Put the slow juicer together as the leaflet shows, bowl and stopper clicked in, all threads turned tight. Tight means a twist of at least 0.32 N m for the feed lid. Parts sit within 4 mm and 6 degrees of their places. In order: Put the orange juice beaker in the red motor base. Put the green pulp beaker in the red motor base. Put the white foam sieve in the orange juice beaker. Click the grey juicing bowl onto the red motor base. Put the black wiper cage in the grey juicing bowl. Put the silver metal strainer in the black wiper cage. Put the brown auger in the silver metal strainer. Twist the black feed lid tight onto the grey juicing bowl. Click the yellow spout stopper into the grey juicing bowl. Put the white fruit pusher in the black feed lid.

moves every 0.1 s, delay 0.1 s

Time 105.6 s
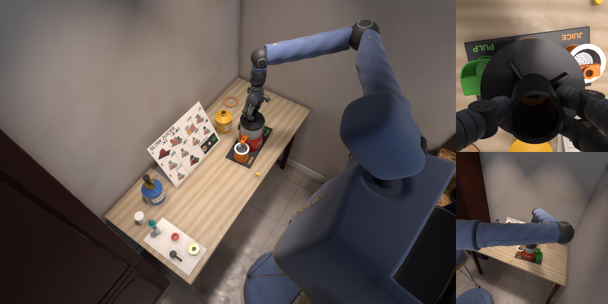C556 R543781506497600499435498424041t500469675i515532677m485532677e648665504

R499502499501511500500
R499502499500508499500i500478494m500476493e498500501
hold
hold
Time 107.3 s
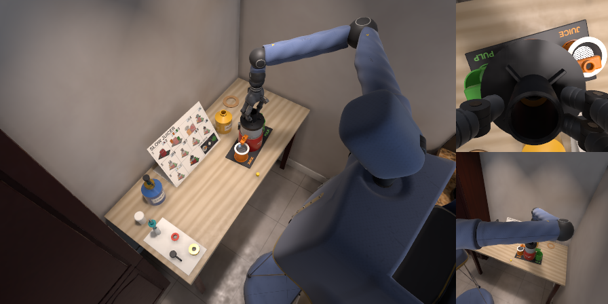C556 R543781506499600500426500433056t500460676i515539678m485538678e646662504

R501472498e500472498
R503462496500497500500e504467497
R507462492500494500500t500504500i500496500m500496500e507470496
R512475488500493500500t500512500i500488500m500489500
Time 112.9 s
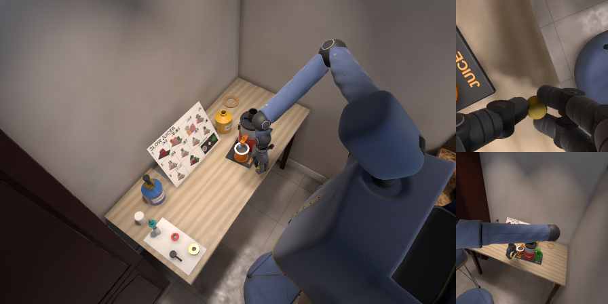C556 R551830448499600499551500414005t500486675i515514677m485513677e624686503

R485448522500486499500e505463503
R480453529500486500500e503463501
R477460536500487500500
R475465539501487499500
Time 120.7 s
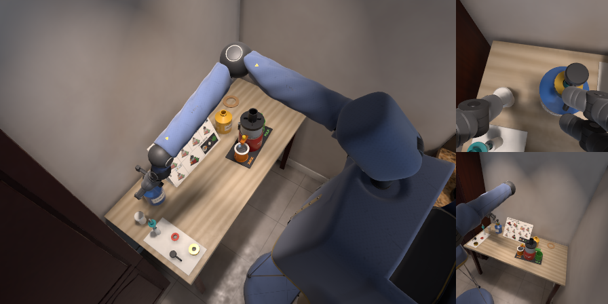C556 R411780391455588516543506590059t500458676i515540678m485540678e516649442

R465526471499492490500e473541458
R476540479500495493500
R486553488500498496500
R493559494500500498500
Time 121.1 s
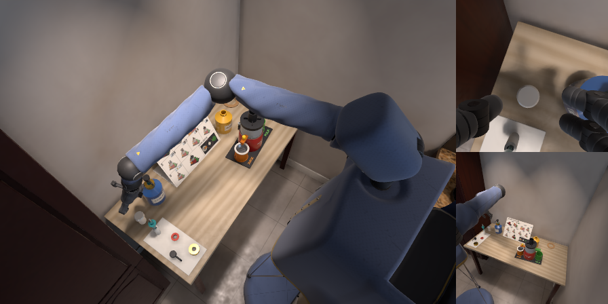C556 R395791378469595510532501595059t500458676i515540678m485540678e504662423

R499559498
R502552499e500550491
R503542501e505549498
R503527501e505539500
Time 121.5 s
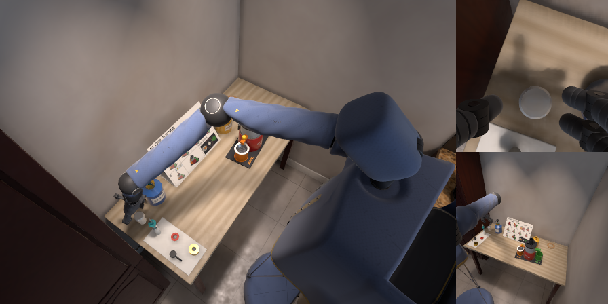C556 R393815376472595510532500595059t500458676i515540678m485540678e501681415

R502511502e503521500
hold
hold
hold
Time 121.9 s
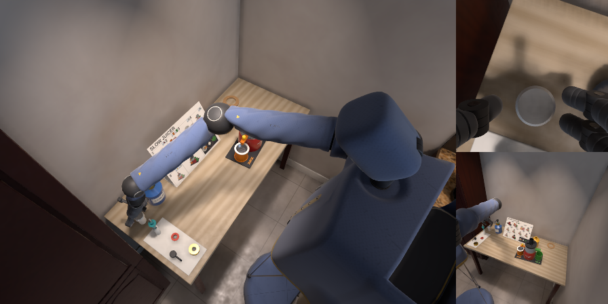C556 R393822377471595510532500595059t500458676i515540678m485540678e503690415

hold
R502499500
R503499501
hold
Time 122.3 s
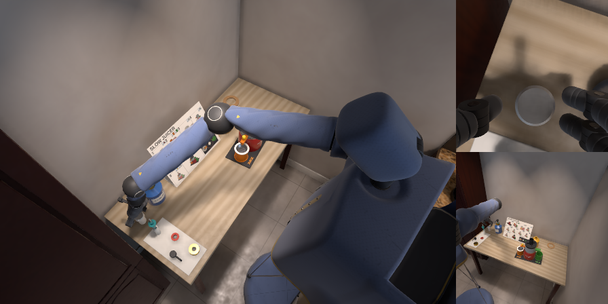C556 R394822377471595510532500595059t500458676i515540678m485540678e503691415

hold
hold
R501508499e501516497
R501518499e504528496
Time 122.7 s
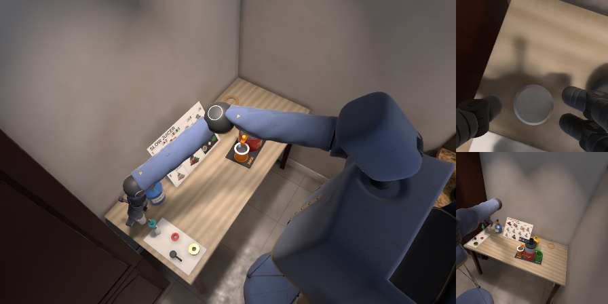C556 R394822377471595510532500595059t500458676i515540678m485540678e503690416

R501523500e503529493
R500519501e501520491
R501511499
R502503499
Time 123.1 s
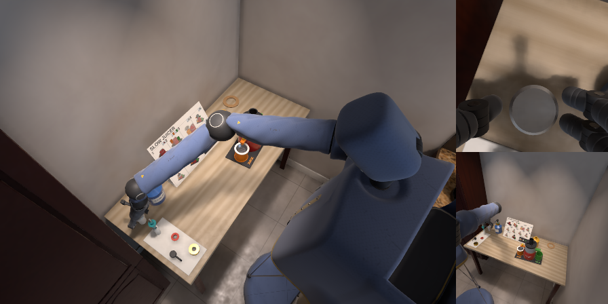C556 R394832377471595510532500595059t500458676i515540678m485540678e504700414

hold
hold
Rt500504500i500496500m500496500
Rt500512500i500488500m500488500
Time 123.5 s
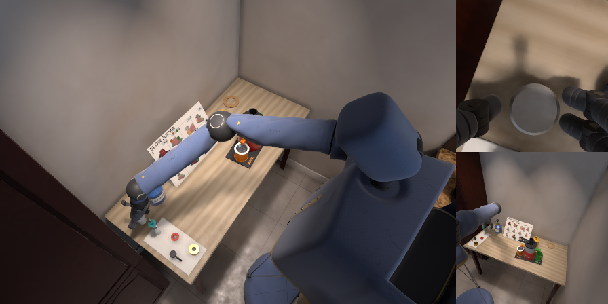C556 R394832377471595510532500595059t500458676i515540678m485540678e505700414

R501499500t500512500
Rt500501500i500499500m500499500
Rt500502499i500499499m500499499
Rt500508497i500496498m500495498
Rt500512497i500492498m500492498
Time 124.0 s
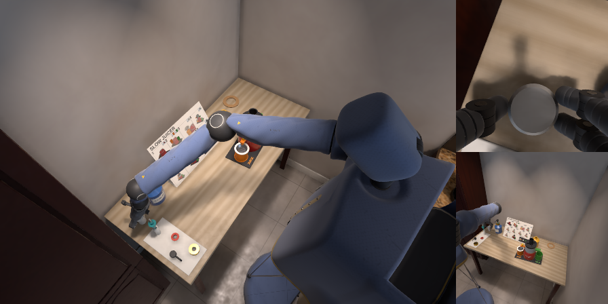C556 R394832377471595510532500595046t500465677i515533678m485534678e505700414

Rt500510497
Rt500511497i500492498m500491498
Ri500491498
Rt500510498
R501496500
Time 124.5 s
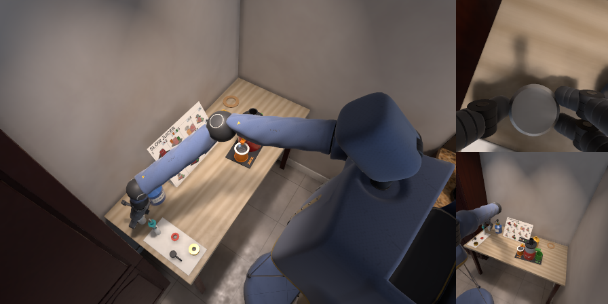C556 R394832377471595510532500595042t500467676i515532677m485533677e505700414

R501484500
R501469500
R501452499
R501440500
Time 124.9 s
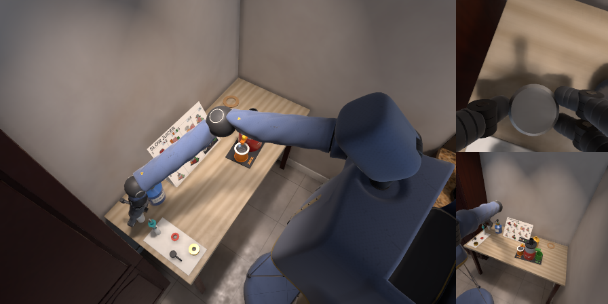C556 R394824377471595510532500595042t500467676i515532677m485533677e505696417

R501435501500500499500
R502433501
R506434503
R511435509
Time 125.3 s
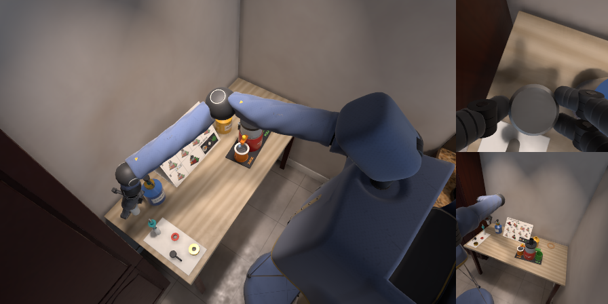C556 R394797378471595510532500595042t500467676i515532677m485533677e505679423

R518439516
R525442522500501499500
R533450528
R539459533500502499500
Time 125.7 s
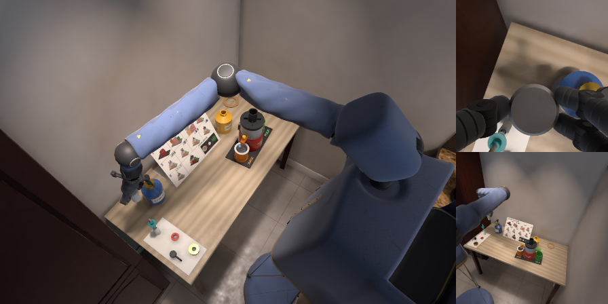C556 R403772385471595510533500595042t500467676i515532677m485533677e510662435

R545470538
R548479541500503499500
R550487542499503499500
R550492542499503499500
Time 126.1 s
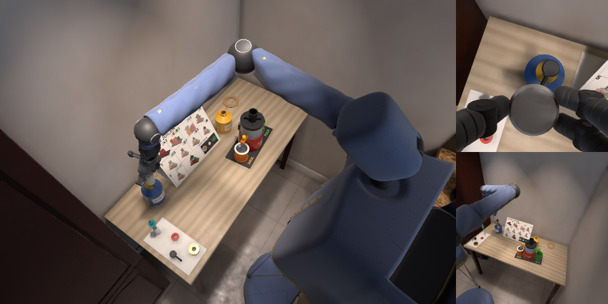C556 R421761401471595512536500593042t500467676i515531677m485533677e525652454

R550495542500503499500
R550495542500503498500
R550495541500503498500
R550495541500503499500
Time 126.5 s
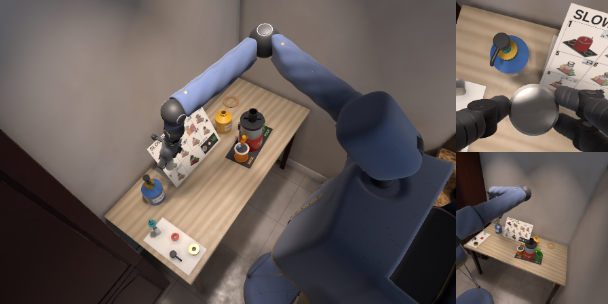C556 R442759419471595512539500592042t500467676i515531677m485533677e544649473

R550495542500503499500
R550495542500503499500
R549495542500503499500
R549495541500503499500
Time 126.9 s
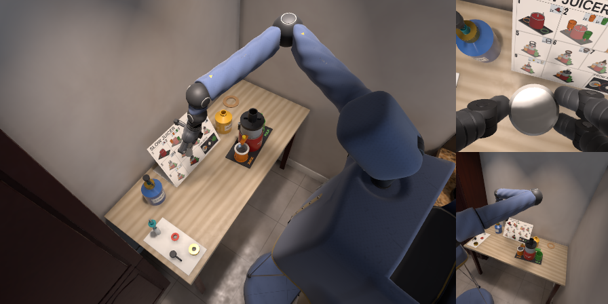C556 R461757435472595513543500590042t500467676i515531677m485533677e566648487

R549495541500503499500
R549495541500503499500e559498520
R549494541500503499500
R549493541501503499500
